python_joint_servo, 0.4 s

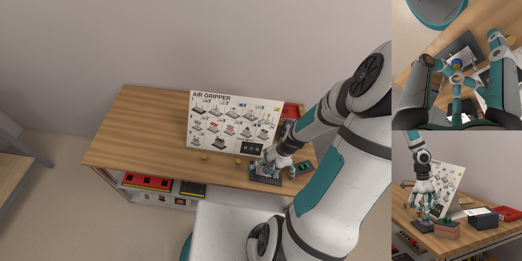R joints 12 24 136 0 20 -9, 407 -76 89, 0 0 -100, 100 -5 0, 26, tips 0 -21 132, 89 -29 145, 13 17 132, -12 17 132, -89 -29 145. Torso joints 782. Base. Camera 13 198 867, 56 9 -82, 16 -99 0
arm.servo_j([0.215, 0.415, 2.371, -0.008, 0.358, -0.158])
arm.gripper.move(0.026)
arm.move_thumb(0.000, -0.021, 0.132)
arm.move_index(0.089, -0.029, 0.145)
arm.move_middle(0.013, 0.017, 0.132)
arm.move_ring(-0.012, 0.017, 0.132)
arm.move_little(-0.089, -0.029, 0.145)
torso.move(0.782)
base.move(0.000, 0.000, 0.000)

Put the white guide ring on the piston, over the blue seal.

arm.servo_j([0.213, 0.481, 2.360, -0.010, 0.301, -0.155])
arm.gripper.move(0.011)
arm.move_thumb(0.000, -0.017, 0.130)
arm.move_middle(0.010, 0.014, 0.130)
arm.move_ring(-0.010, 0.013, 0.129)
arm.move_little(-0.090, -0.029, 0.145)
